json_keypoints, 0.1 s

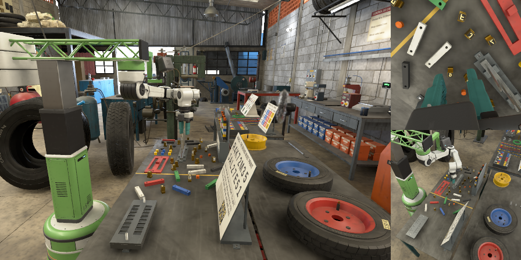R 608 70 228, 0 0 -100, -87 49 0, 32. Base. Camera 742 -1265 588, -5 97 -25, 100 5 1
{"arm": {"points": [608.2, 70.0, 347.8, 630.5, 57.0, 227.8, 584.8, 82.5, 227.9]}, "base": [0.0, 0.0, 0.000]}

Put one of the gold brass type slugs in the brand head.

{"arm": {"points": [623.4, 119.0, 318.5, 641.9, 100.0, 198.6, 606.7, 138.6, 198.4]}}
